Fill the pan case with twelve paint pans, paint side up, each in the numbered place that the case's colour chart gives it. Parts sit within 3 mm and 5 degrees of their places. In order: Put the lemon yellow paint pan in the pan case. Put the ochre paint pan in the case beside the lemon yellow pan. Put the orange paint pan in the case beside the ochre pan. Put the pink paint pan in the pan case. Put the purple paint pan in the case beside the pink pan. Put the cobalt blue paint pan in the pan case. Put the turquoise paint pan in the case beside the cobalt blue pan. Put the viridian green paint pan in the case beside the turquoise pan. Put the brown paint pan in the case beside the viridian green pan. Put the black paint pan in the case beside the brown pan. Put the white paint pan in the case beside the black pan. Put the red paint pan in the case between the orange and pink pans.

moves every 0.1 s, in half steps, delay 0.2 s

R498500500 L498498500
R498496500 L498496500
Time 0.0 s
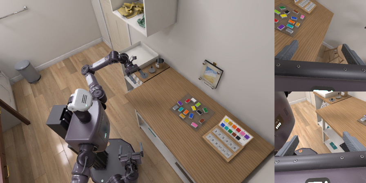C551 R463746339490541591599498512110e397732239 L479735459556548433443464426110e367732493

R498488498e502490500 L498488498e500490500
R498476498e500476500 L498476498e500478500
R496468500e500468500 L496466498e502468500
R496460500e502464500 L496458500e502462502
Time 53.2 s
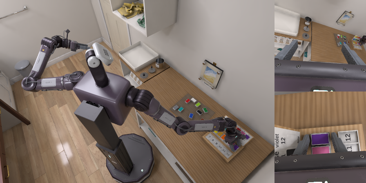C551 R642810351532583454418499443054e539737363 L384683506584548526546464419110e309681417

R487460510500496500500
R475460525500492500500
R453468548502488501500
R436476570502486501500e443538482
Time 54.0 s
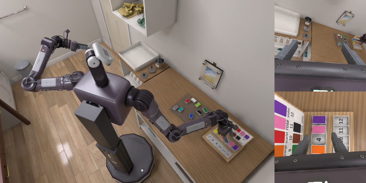C551 R627799369538583460427500432054e522747353 L384683506584548526546464419110e309681417

R420502589501482503500
R420502589502482501500
R420502589502482501500
R421502587501482503500
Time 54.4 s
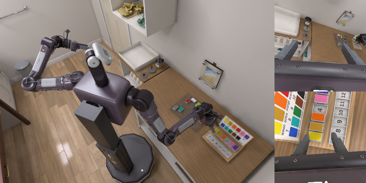C551 R609798388542584465437500423054e516749349 L384683506584548526546464419110e309681417

R421502587501482503500
R421504587501482503500
R428508579501482503500
R440510567501484503500
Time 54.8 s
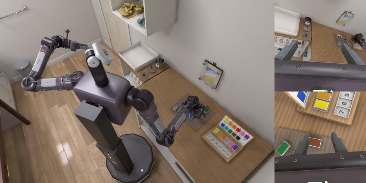C551 R592799408546584472448500415054e516748348 L384683506584548526546464419110e309681417

R459514546501488503500
R475516527502492501500
R489510513
hold
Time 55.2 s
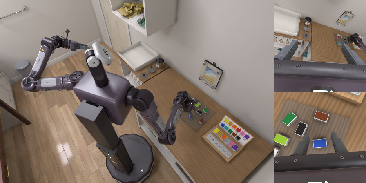C551 R580801421547585477457499410054e518748350 L384683506584548526546464419110e309681417

hold
hold
hold
hold
R501502496
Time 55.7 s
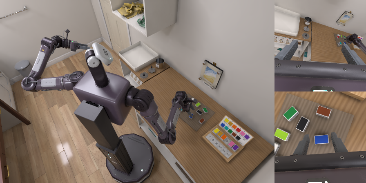C551 R579802422548585478458500409054e518748351 L384683506584548526546464419110e309681417

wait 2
R501498498
hold
R501504498
R501524498
R500544496
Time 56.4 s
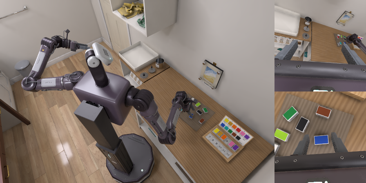C551 R579803422548585478458500409054e518748351 L384683506584548526546464419110e309681417

R500546496
R501536498500500500486
R500520500
hold
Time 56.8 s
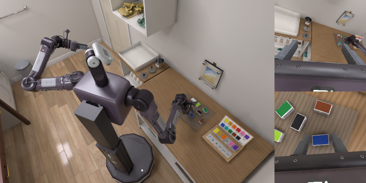C551 R579812421548585478458500409054e519748352 L384683506584548526546464419110e309681417

R501500498
hold
hold
hold
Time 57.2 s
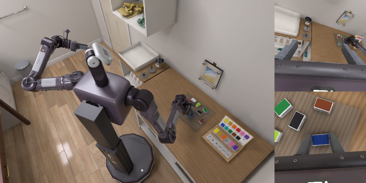C551 R579813421548585478458500409044e519748352 L384683506584548526546464419110e309681417

R501500498500500500495
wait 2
R501482498
R501462496
R506448485500504500500
R515446467500512500500
R529454441500520500500
